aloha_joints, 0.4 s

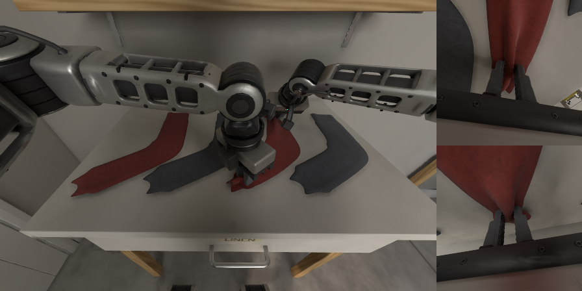R joints 98 41 -100 91 -113 64 -123, 608 -200 817, 58 0 -82, 0 100 0, 16. L joints 102 11 -93 108 94 -78 40, 349 -61 815, 10 -15 -98, -84 -55 0, 18. Torso joints 224. Base. Head 0 41. Camera 123 0 1105, 75 0 -66, 0 -100 0
[1.778, 0.185, -1.620, 1.877, 1.643, -1.366, 0.707, 0.17, 1.712, 0.720, -1.740, 1.589, -1.975, 1.117, -2.143, 0.15, 0.224, 0.000, 0.000, 0.000, -0.001, 0.720]

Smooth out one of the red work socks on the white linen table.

[1.769, 0.186, -1.625, 1.876, 1.637, -1.359, 0.704, 0.10, 1.705, 0.714, -1.743, 1.578, -1.973, 1.115, -2.143, 0.08, 0.223, 0.000, 0.000, 0.000, -0.001, 0.720]
